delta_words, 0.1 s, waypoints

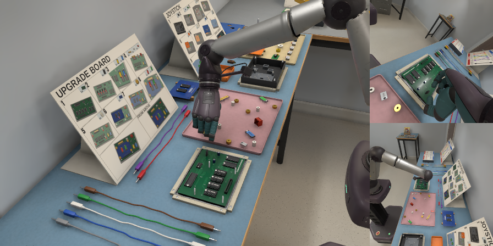R 63 622 824, 0 100 0, -14 0 -99, 12, tips 17 28 106, 17 66 108, 6 43 74, -10 40 66, -21 39 60. Base. Camera 693, -2 57 82, 100 3 0

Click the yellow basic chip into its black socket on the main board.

R left 4 away 20 cw 16t500500500i500499500m500500500r500500500l500500500 B500500500
